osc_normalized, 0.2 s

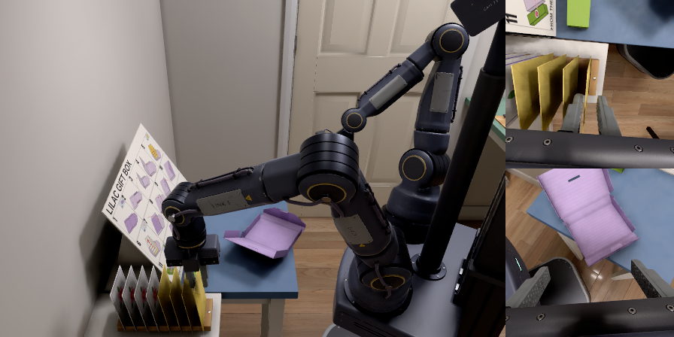R 323 -50 141, 22 52 -83, 92 -39 0, 110. L 405 398 129, -6 -4 -100, -85 -53 7, 19. Base. Camera -30 903 880, 42 -71 -56, -86 -52 1

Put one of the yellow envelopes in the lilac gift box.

[0.000, 0.000, 0.000, 0.000, 0.000, 0.000, -1.00, 0.000, 0.000, 0.000, 0.000, 0.000, 0.000, 1.00, 0.000, 0.000, 0.000]
